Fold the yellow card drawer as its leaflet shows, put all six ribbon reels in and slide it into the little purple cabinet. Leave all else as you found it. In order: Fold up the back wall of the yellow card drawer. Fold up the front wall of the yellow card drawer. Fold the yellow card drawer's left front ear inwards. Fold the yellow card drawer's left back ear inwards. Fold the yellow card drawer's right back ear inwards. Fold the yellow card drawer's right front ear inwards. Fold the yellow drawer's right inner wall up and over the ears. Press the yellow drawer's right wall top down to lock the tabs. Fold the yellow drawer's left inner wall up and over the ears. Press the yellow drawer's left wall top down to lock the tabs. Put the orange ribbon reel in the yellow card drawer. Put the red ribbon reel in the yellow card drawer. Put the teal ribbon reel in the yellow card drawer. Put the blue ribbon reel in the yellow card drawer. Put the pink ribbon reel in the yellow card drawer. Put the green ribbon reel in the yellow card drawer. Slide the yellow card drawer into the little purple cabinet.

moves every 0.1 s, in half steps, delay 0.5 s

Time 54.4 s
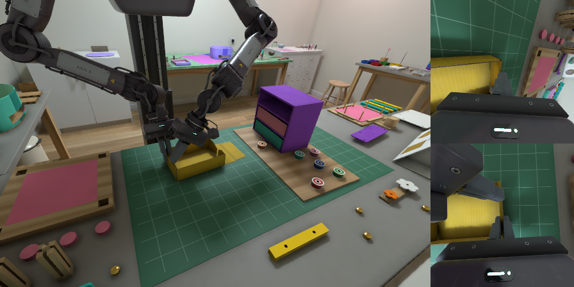C534 R470606382524587457413500450006e375524402 L476599372451582471429443459000e545513452

R498510501500500500497
R498510501500500500506 L500528506
R498508501500500500519
R498508501 L500524506
L500520506
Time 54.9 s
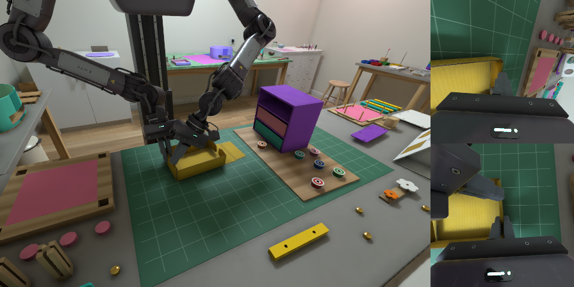C534 R469606382525587457413500450007e375524402 L476600372449581470430441460000e544513451

L502514506
L502506508
R501498502 L502494508e508492498
R501492502 L505482511501500496500e515488502
R501462502 L529474532497496482500e532484527
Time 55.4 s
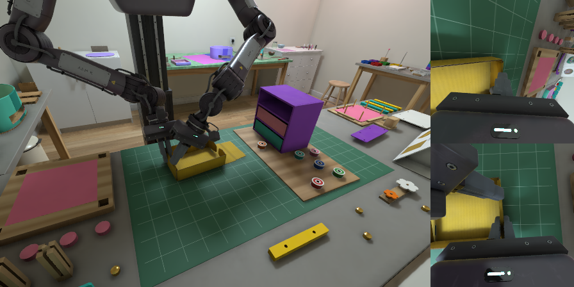C534 R469608382524587456413499450014e375524402 L476600372449581470430441460000e544513451

R501434502500500500474 L559478557493492467500e546480550
R503432505501498498500 L578488576492490455500e550476561
R510446508504494493500 L589496584490490449500e543476561
R529470515508490485500 L593498585490490447500e539474560
R544494525511486480500 L593496583492488446500e533474555
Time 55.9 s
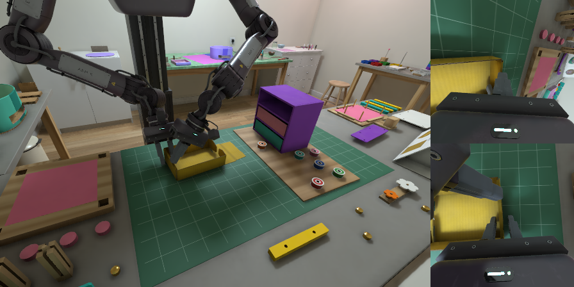C534 R469608382525587457413500450026e375524402 L476598373451582471429443459000e546512452

R543522528514484476500 L593496583492488448500e532468543
R529546523516484475500 L593500583492490455500e533458524
R512566515510488483500 L595512576496494468500e532452520
R502574508 L594528564498496484500e526458526
R501560502 L579546554e514474523
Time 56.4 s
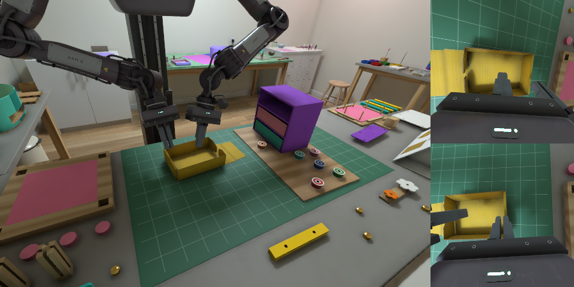C534 R473593383531587461416506447000e370521401 L497595392491592461414473456000e559506468

R500540500 L560556548
R498518501 L539550537
L521538525
L511522511
L504512507
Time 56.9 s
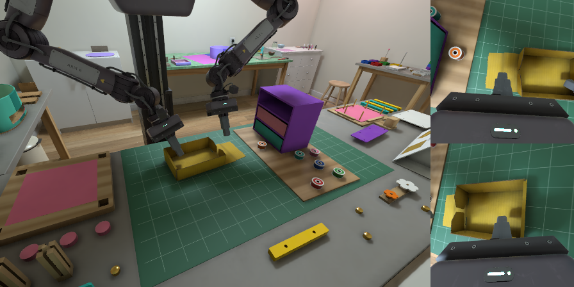C534 R480606388549583473425525439000e371523406 L523597412524587457413500450000e568494477

hold
L498500501
hold
hold
hold
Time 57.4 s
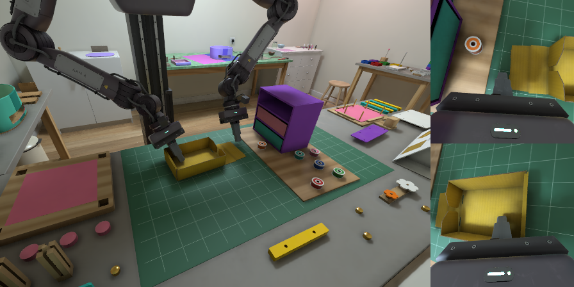C534 R480611388550582473425525439000e373524407 L534609421525587457413500450000e568494480

hold
L498498501
hold
L498498501499500498500
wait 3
R497510503 L495506495
R499510502 L491514490500502500500
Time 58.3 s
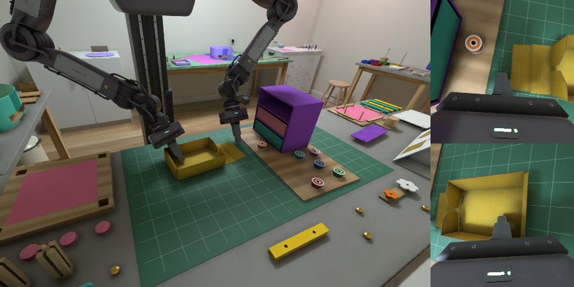C534 R480611388550582473425525439000e373524407 L534610421525587457413500450000e568495480

L487510489
R499510502502500501500 L483502490
L488500493
L490498494
L490494494
L490488494e505492495
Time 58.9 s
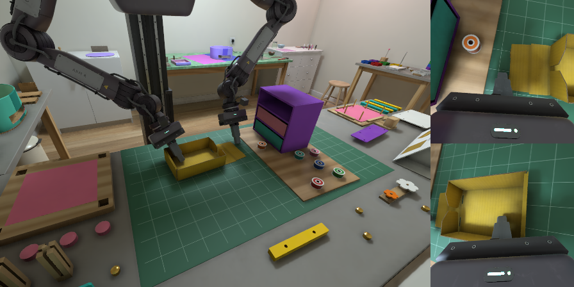C534 R480611388550582473425525439000e373524407 L533611420525586457413500451000e567496479

L488482493
L486476493
L480470489
L476466486
L468468482
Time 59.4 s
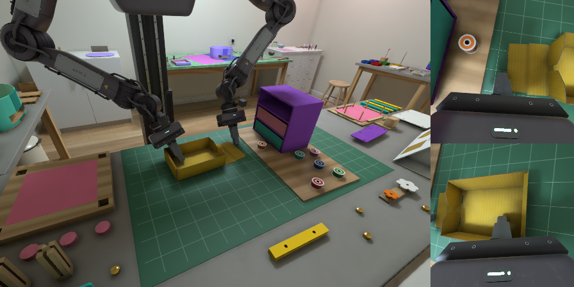C534 R480611388549583473424525439000e373524407 L532611419526587457413502451000e566497478

L468474482
L469480484
L474486486
L498486501
L525488516499502502500e515474519
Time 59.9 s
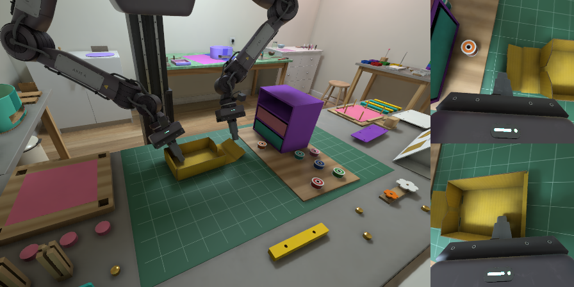C534 R480611388549583473424525440000e373524407 L529604418525587457413501451000e568494478

L547512527494506510500e518466530
L551536530492510515500e513474534
L534530520492508510500
hold
hold
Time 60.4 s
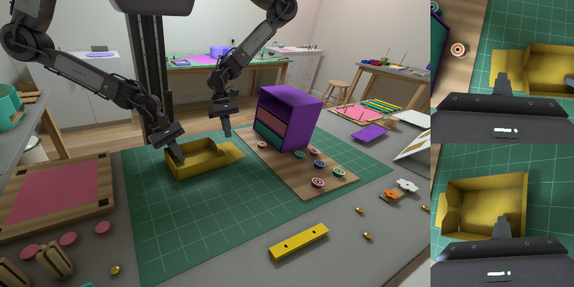C534 R480611388549583473425526440000e373524407 L523599414525587457413501451000e567495477

L498498501
L501502502502500499500
L508522506506494492500
L513540509508488485500
L503536505507492488500
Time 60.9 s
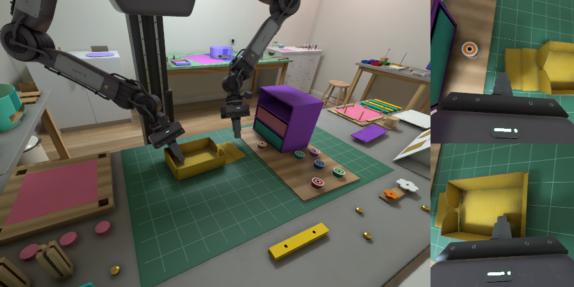C534 R480611388549583473424525440000e373525407 L533604419515586451411491456000e570490483

L495520497
L486510493
L483502492
L483500492
L490498494
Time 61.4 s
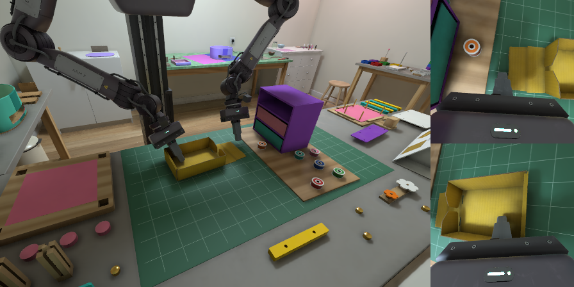C534 R480611388549583473425525440000e373525407 L534609420522587455412498452000e568494481

L493494496
L493488496
L490482494e506490498
L488476493e506488498
L483470490e506488500
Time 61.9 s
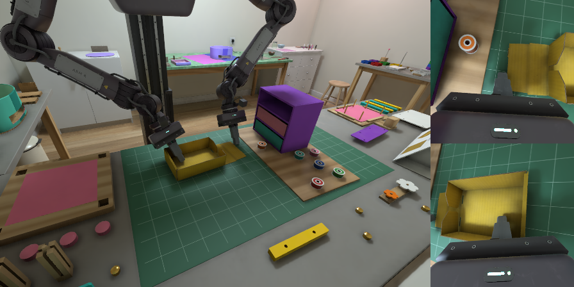C534 R480611388549583473425525440000e373525407 L532611419525587457413501451000e567497478

L478466487
L471468483
L466474480
L461482477
L464488481499500502500
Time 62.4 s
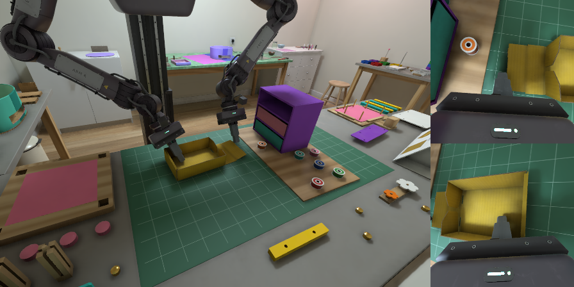C534 R480611388549583473424525440000e373524407 L532608419526587457413502451000e567495478

L491488496
L522490513499502502500
L544512525494506510500e516468529
L551536530490510515500
L534530520492508510500
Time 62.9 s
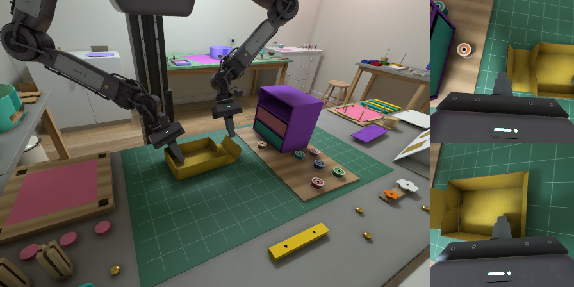C534 R480611388549583473424525440000e373524407 L525600415526587457413501451000e568495477

hold
hold
L498498501500500500500
hold
L498502501499502502500
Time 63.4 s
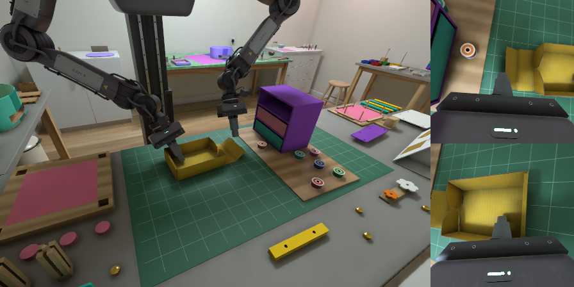C534 R480611388549583473425526440000e373524407 L531603418518586453411493454000e570490482

L495520495494506510500
L489534490489512520500e492516510
L480518479486516524500e495510512
L475496467487516522500
L466494466491510513500
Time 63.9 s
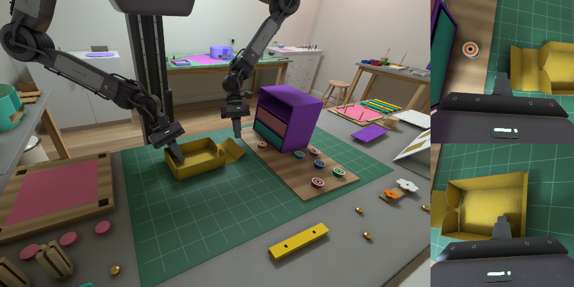C534 R480611388549583473425526440000e373524407 L533604419516586452411491456000e570490484

L462502473497504505510
L471498485
L487490491500500500518
L490474492
L487466491500500500522
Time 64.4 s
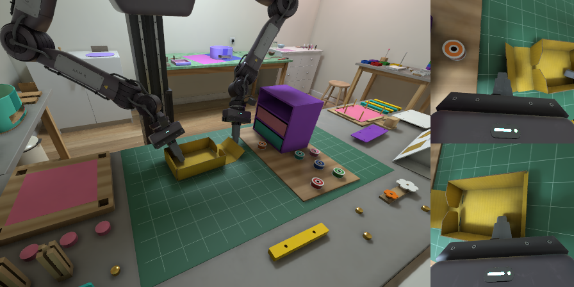C534 R480611388549583473424525440000e373524407 L529608415496582443410473467000e569492485

L478466489
L471470485500500500507
L466478482e499502482
L466484480
L465492478
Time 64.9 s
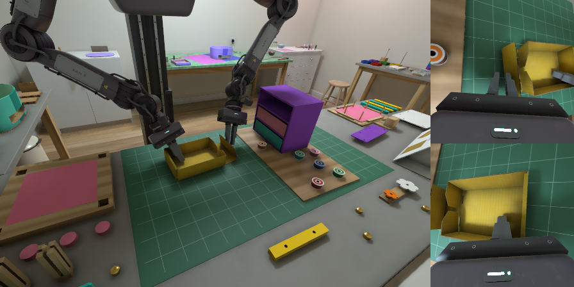C534 R480611388549583473425525440000e373524407 L524605410493581442410470469017e569493483

L465500478
L466506482503496495500
L470510487506494490500
L478516494510490483500
L489520499513486478497
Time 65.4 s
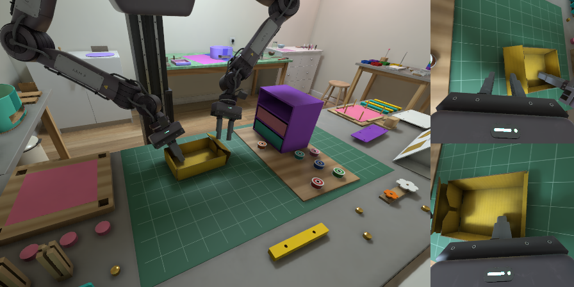C534 R480611388549583473425525440000e373524407 L516598406493581442410470469034e569492481

L497520503514484476500e474532464
L502518506513484478486e473530468
L505514505510488483500
L506512507507492488490
L506510507504496493486
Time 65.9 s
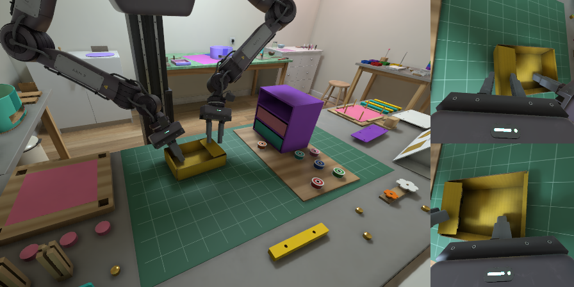C534 R480611388549583473425525440000e373524407 L508600402502584446409478464034e565499473

L503510505
L501510504
hold
hold
hold
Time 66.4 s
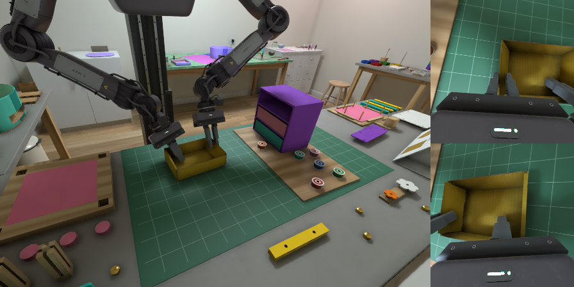C534 R480611388550583473425526440000e373525407 L509604403524586456413499451014e559506467

hold
hold
hold
hold
hold
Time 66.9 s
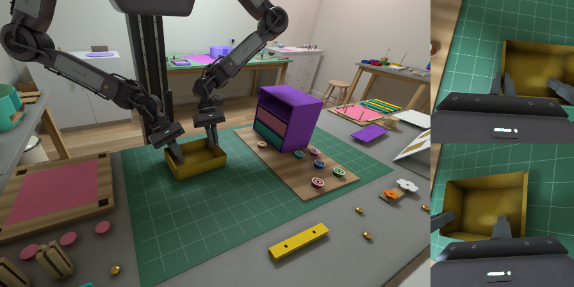C534 R480611388550583473425526439000e373525407 L509605403525586456413500451006e558506467

hold
hold
hold
hold
R499486502
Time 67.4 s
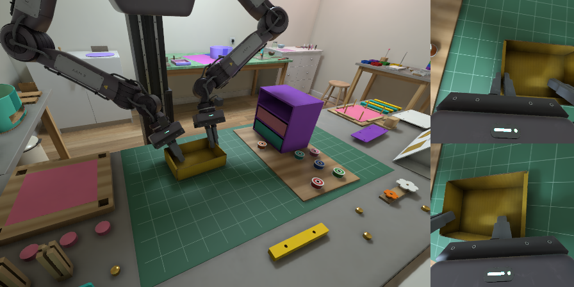C534 R480611388550583473425526440000e373525407 L509605403525586456413500451006e558506467

R499460502
R502432501
R507422504504500501500
R538440511521498501500
R570468514535496499500e558530509
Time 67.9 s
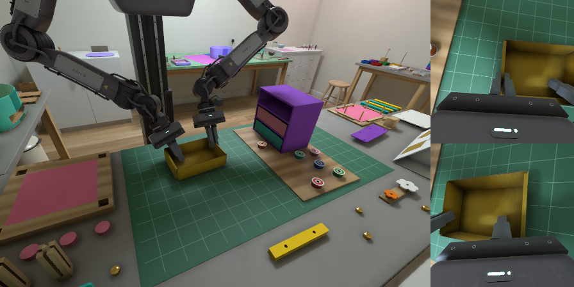C534 R480611388550583473425526440000e373525407 L510605403525586456413500451006e558506467

R590486517546494500500e601542514
R599494521552494501500e632542512
R595498522552494501500
R585500523548494500500
R559510519533494499500
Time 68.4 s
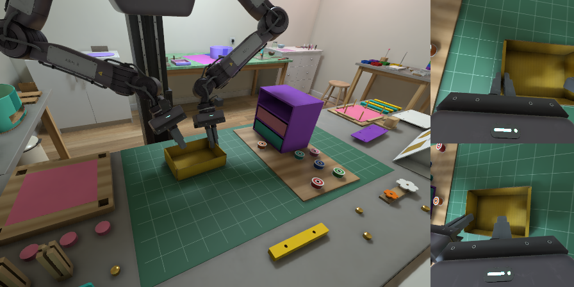C534 R484596389549585480425529441000e371523406 L509605403525586456413501451006e558506467

R532526512518496499500
R510532506508498500500
R501528502 L498506501
R498522501 L498510501
R498524501 L498512501
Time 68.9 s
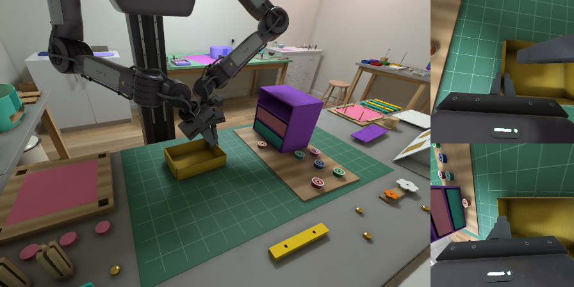C534 R509594393550584520428553456000e403532407 L509605403525586456413500451006e558506467

R497526503 L498514501
R495528505 L498512501
L498510501
R495528503
hold
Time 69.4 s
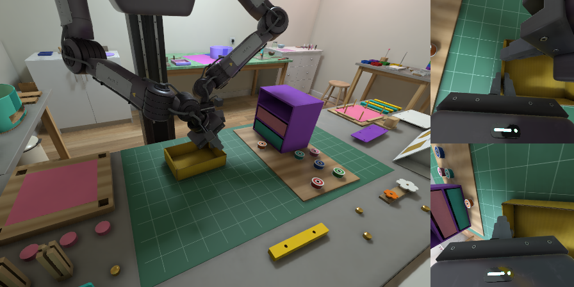C534 R514599394550581528429558460000e411531405 L509605403525586456413501451006e558506466

R495528503 L496508501
R495522503
R495512503 L496508501
R495496503
R495478503
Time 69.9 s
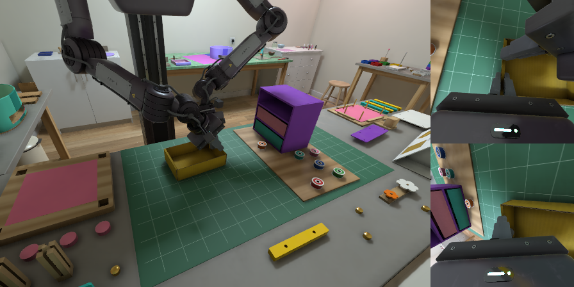C534 R514600394551581529430559460000e411531405 L510607403525586456413501451007e557507466

R497472505
hold
hold
hold
hold
